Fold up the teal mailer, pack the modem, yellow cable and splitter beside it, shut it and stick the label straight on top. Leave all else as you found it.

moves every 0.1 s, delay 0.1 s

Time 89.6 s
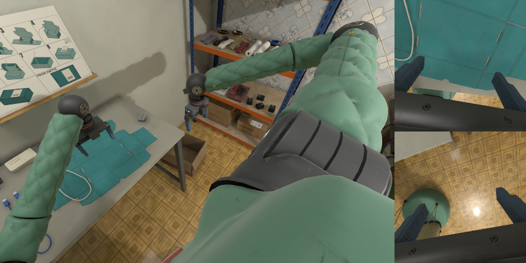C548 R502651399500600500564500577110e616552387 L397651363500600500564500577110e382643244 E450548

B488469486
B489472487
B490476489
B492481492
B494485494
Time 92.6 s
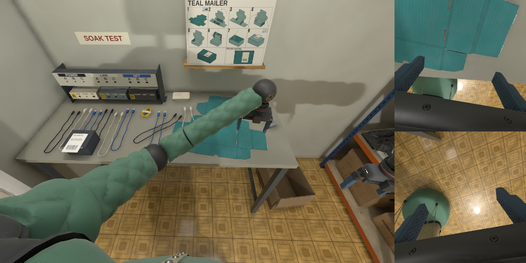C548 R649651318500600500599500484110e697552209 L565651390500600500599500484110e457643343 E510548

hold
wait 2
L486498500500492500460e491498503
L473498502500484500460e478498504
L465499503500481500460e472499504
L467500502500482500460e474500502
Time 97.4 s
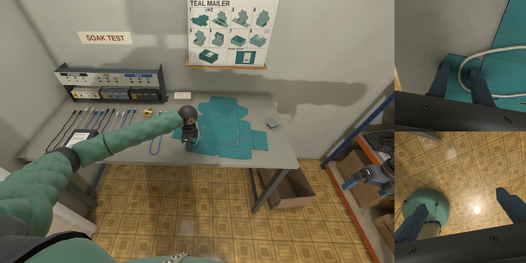C548 R650651317500600500599500483110e698552209 L491683390500600500519500598032e379633331 E510548

hold
hold
hold
hold
hold
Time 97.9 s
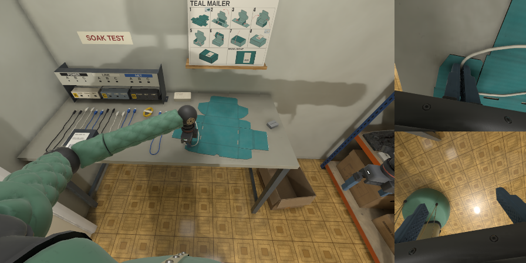C548 R650651317500600500599500483110e698552209 L491683390501600500519500598004e379633331 E510548

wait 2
L495487501497501500500
L490471503494504500500
L482461507492507500500
R499498498 L474459510491510501500e492475515
L468461513491513501500e489471515
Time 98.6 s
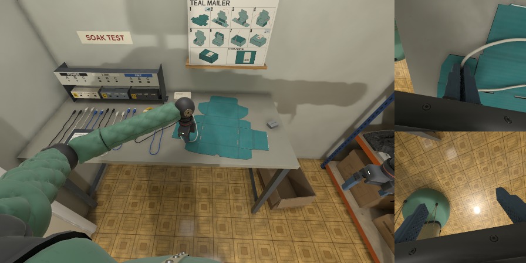C548 R650651317500600500599500483110e698552209 L487673392500600493525507597004e377629333 E510548

L465467515492515501500e484461517
L464473516494516501500e484461516
L463478518495517501500e486462514
L464484518496518501500e488466511
L464488520498518501500e490472507
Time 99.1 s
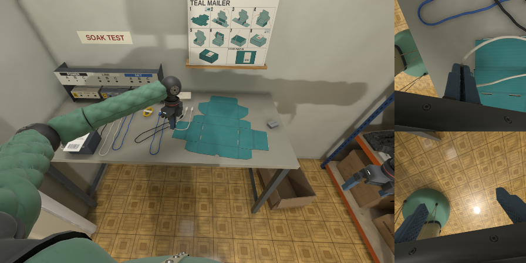C548 R650651317500600500599500483110e698551209 L469657400494598480550520584003e368610339 E510548

L466494518499517501500
L465498519500517501500
L466503519501517500500
L466508520502517499500
L467512521503517498500
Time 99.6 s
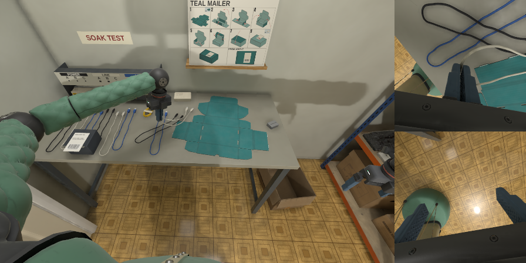C548 R650652317500600500599500483110e698551209 L451656410487597481574522563004e361599339 E510548

L467517522504517497500
L467523522505516496500
L468529522505516494500
L471534521505514493500
L476536518505512492500
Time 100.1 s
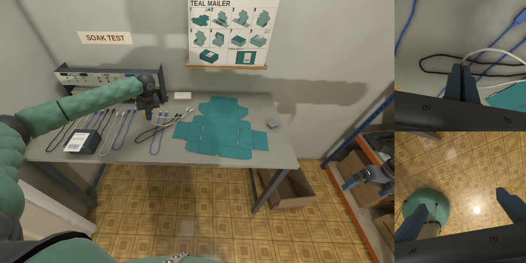C548 R650652317500600500599500483110e698551209 L433667422489599492591513538004e354598334 E510548

L483536512505508493500
L489530507504505494500
L495518503503502496500
hold
hold
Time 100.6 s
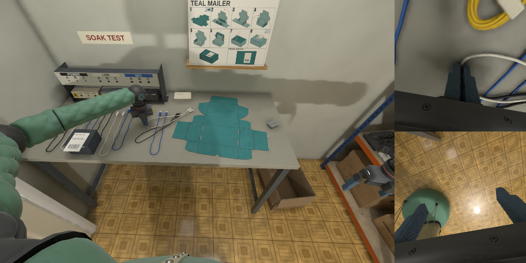C548 R650652317500600500599500483110e699551209 L425684428500600500597500526004e352603328 E510548

hold
hold
L500499500
hold
hold
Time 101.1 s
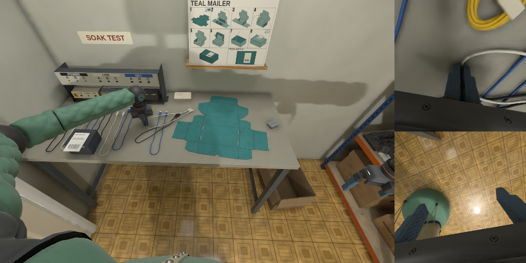C548 R650652317500600500599500483110e699551209 L426684429500600500596500526004e352603328 E510548

hold
hold
hold
R497499500500501501500
R493499501501503503500
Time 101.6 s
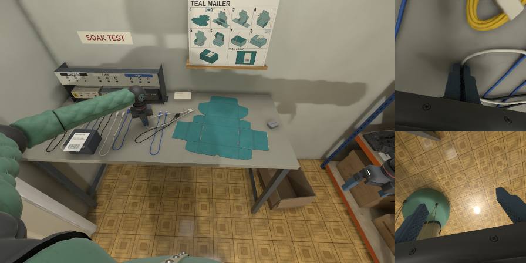C548 R650652317500600500599500483110e699551209 L426684429500600500596500526004e352603328 E510548

R489500502502506505500
R485500504502508507500
R480500506502510509500
R476499509502512512500
R473498511502514514500
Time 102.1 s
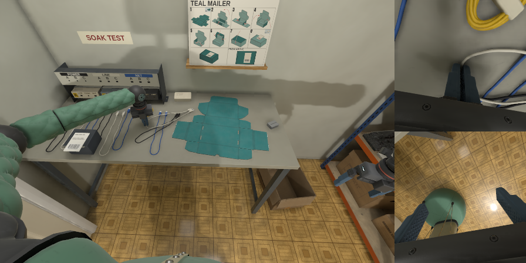C548 R643652320487599503594513469110e699554209 L426684429500600500596500526004e352603328 E510548

R469497513502517516500
R466495515501520518500e499523507
R464492518500522520500e499523508
R462488522499524523500e499524509
R462486523497525525500e499523510
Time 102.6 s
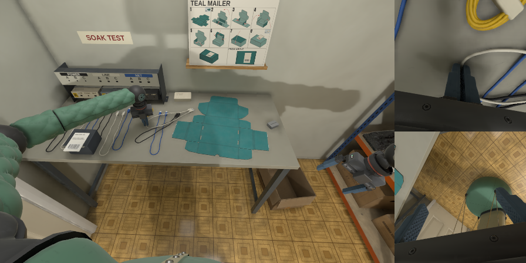C548 R625650328458590514568541440110e699561211 L426684429500600500596500526004e352603328 E510548

R461481527495527527500e498526513
R462477530493528528500e498526513
R465475532491529530500e498525514
R468472535488530533500e497526517
R471469539486531535500e497525519
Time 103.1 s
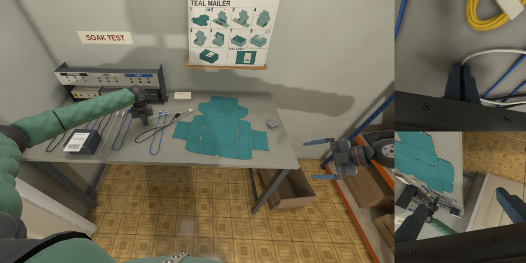C548 R605639344430563533503549413110e698570215 L426683429500600500596500526004e352603328 E510548

R476467541483531537500e496525521
R482468542481531538500e496523522
R487470543479530539500e496522524
R491473544477529541500e495523526
R496478543475528541500e494521528
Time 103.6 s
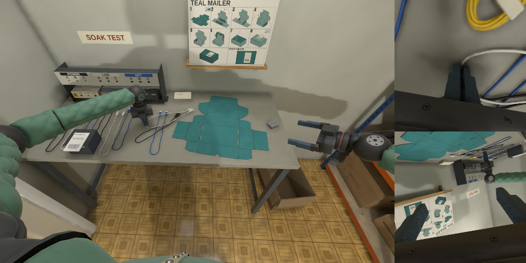C548 R595623367425528560436493423110e696580225 L426683429500600500596500526004e352603328 E510548

R500483543473528543500e494518530
R502489541472527543500
R504496540471527543500
R504502537470526542500e492513535
R503509532470526542500e493507536
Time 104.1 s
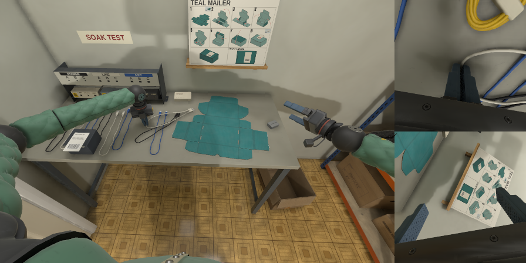C548 R595618390446515583450415483110e694588238 L426683428500600500596500526004e352603328 E510548

R502514528470525540500
R501521523469525539500e491506537
R498524517469525536500e491503537
R494526511470525533500e491500537
R492528506469526531500e490500537
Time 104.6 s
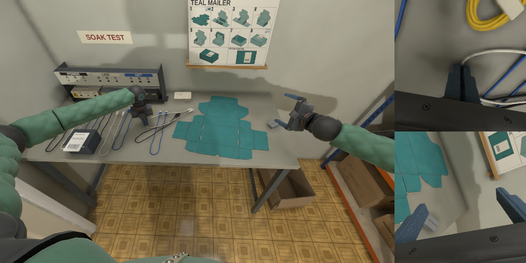C548 R595629403470536588524413544110e690590254 L426683428500600500596500526004e352603328 E510548

R491529500470525527500e490498536
R488528494471525525500e489496536
R488525489472525521500e489495534
R487523485472524518500e489494533
R486520482473523515500e489492533
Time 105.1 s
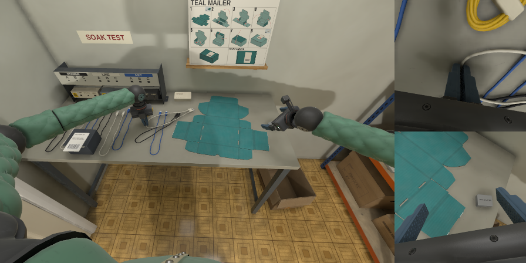C548 R590644401484570569579467552110e686588270 L426683428500600500596500526004e352603327 E510548

R487516479475522512500e489492530
R488513477476522509500e489492529
R490510477478520506500e489492527
R490507477480518504500e489491526
R492504476481517503500e490491523
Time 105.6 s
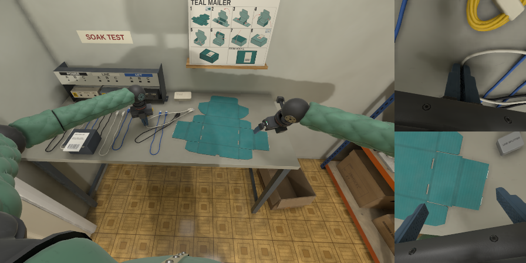C548 R583652390491592537598500522110e681583283 L426683428500600500596500526004e352603327 E510548

R493502478483515501500e490493521
R494500480485513500500e490493520
R495498481486512499500e491494518
R496497483488511499500e492495516
R497497485490508499500e493496513
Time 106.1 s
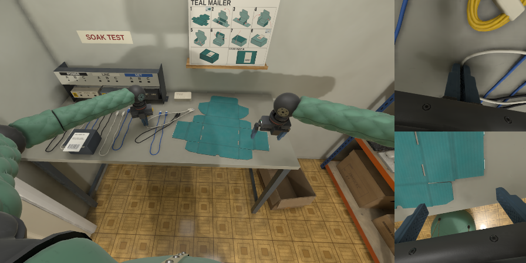C548 R580653379497599511600503495110e678578292 L426683428500600500596500526004e352603327 E510548

R498497488493506499500e494496511
R499497491495505499500
R499498493496503499500
hold
R500499498499501500500
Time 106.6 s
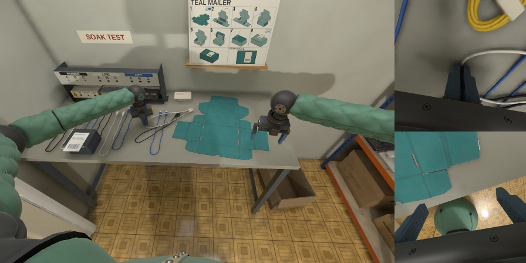C548 R579652374500600500599500485110e676576295 L426683428500600500597500526004e352603327 E510548

R501499499
hold
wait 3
R501498498
R501497497
hold
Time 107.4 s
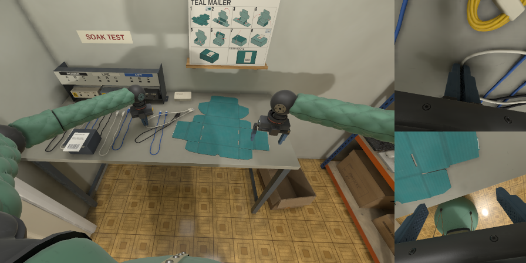C548 R579652374500600500599500484110e676576295 L426683428500600500596500526004e352603327 E510548

hold
R501499499
L501499499500500500516
hold
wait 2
L500498499
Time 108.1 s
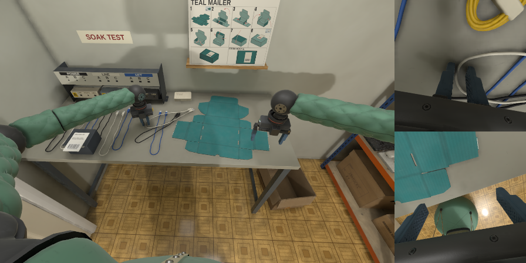C548 R579652374500600500599500484110e676575295 L426683428500600500597500526019e352603327 E510548

L500489499
L501478498500501500531
L513469490500504499500
L529467479500507498500
L542473472500509499500
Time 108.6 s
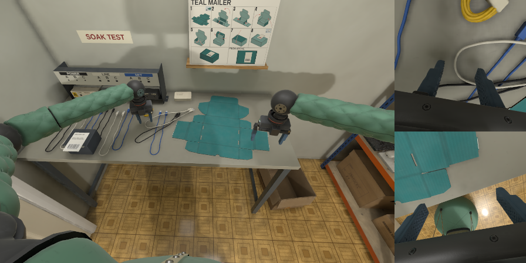C548 R579652373500600500599500484110e676575295 L430674425501600500597499522050e351600327 E510548

L547482470500509499500
L549490470500509498500e515507512
R500500500500500500460 L550494469500509498500
R492510502501500501460 L549498470500509498500
R483524505501500502460 L551501469500510498500
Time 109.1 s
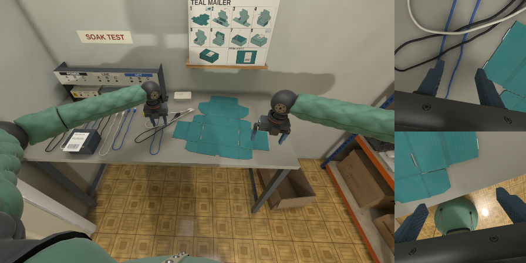C548 R579653374500600500599500484104e676575295 L455667410504600500600496506050e353601330 E510548

R480533507501499502460e483519518 L549504470500510499500
R482536507501499502478e483520516 L549508470499509498500
R487535505501500503500e485522511 L545512472500509498500
R489536502501500503500e488522507 L542516474500509498500
R495530501501500502500e490518505 L532521479500506499500
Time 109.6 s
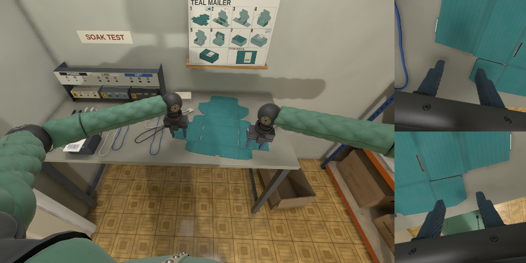C548 R569672377495600501599505485050e669585301 L481673395507600499599493488050e365610335 E510548

R497527500e491516504 L522525485
R498521499501500501500e493513503 L512523492
R499514499 L504515497
R500507500 L500508499
hold
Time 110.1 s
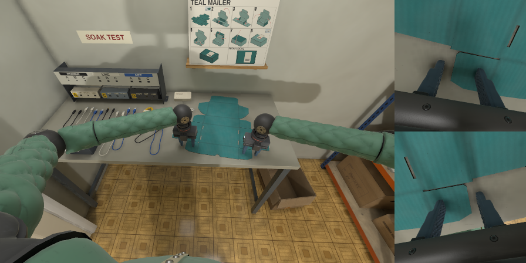C548 R568683378494600502599507485050e667591302 L489683390507600499598493484050e372617336 E510548

hold
R496502500500501501500 L506502500
R492501500500502501500 L512501501500501499500
R489501501 L514501501
R489500500 L510500500
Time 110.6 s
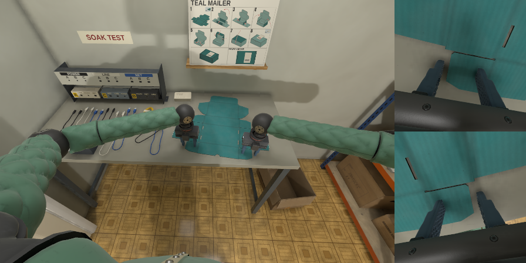C548 R567683379495600501598505483052e666592304 L492683391506600499598494484052e374618338 E510548

R491497500 L506497499500501498500
R494494499 L503494499
R495489499501500503500 L503489498500501497500
R494485499501500504500 L504485497500501496500
R493482499501500506500 L506482497499500494500e500496502
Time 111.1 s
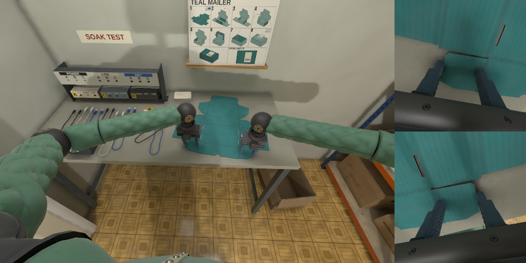C548 R565681378494600501598506483052e665592303 L493680390507600499598493483053e375618338 E510548

R490480500502500508500 L509480497498500492500e499496502
R486478501502500510500 L513479496498500490500
R482479502502499512475 L517479495498501488475
R480484502503499514500e502504495 L519484495498501486500
R479490503503500516500 L520491495497500484500
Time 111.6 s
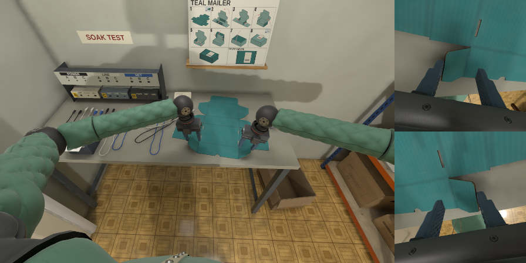C548 R560670380480598504597521484053e668590301 L498670390521598497596478483053e372616338 E510548

R474498504503500517500 L524499494497500484500
R470508504503500517500 L529508493496500484500
R469515504502500515500 L530515493496500485500
R472522504502500513500 L528521493497500487500
R477528503502500509500 L522527494498500490500
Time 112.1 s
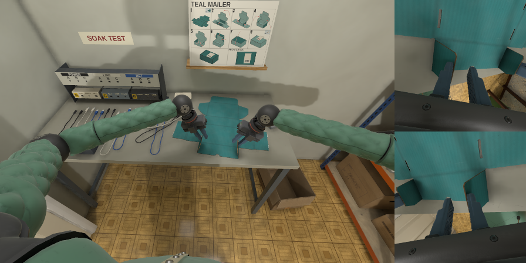C548 R548668383455589507588545485028e668595300 L511668390545589492588454485028e374621337 E510548

R480515502502500507500e489516504 L519514495499500493500
R487512499e491509505 L511512494500500496500
R493513497 L506513494
R496509497 L502509497
R499500499 L500500499
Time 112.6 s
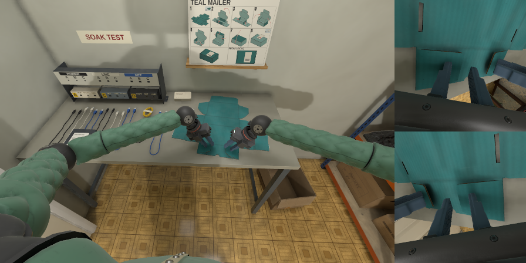C548 R540678382448585509584553486027e664603298 L518678386553584491583446485028e377629331 E510548

R501480499 L498480501
R505461500500500500522 L495460503500500501522
R515454504500500496500 L487454509501500505500e497476517
R526461509498500491500 L479462517502500509500
R534474518498500489500e502475512 L474475529502500510500
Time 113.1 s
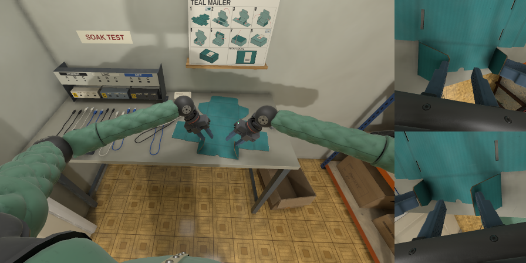C548 R545664384452587509586549486050e667597298 L514663389548587492586451485048e375624334 E510548

R538487526498500489500e498480514 L473487539502500511500
R538497532498500489500e492486517 L476498544502500511500
R535503537498500489500e487491521 L481503547502500511500
R530509538498500489500e482494525 L485509546502500511500
R528512539498500489500 L489512546502500511500
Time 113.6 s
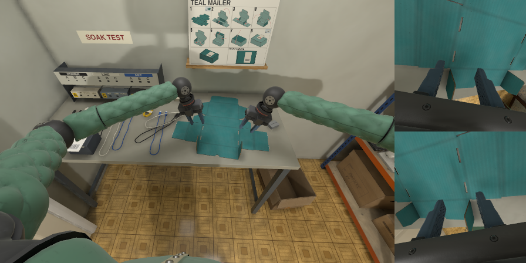C548 R564660400470595505594530484050e666586304 L502660411530595495594469484050e378613343 E510548

R523515540498500489500 L493515545502500511500
R520519540499500489500 L496520544503500511500
R515523537499500489500 L500523540503500511500
R511526532499500489500e463507532 L502526534503500510500
R506528523e468511525 L503528524502500506500
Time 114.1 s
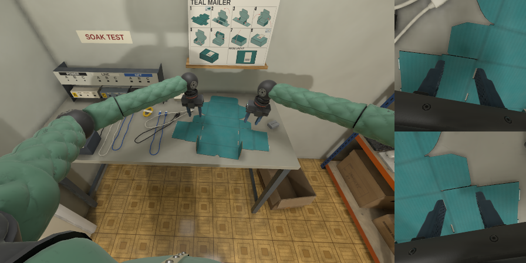C548 R574671421489599501598511484050e654586317 L499671434511599497598489483050e393610353 E510548

R504528514500500497500e475515516 L501528514
R502522505e482515509 L501521505
R499514501 L500514500
R499506499 L500507498
L500502499
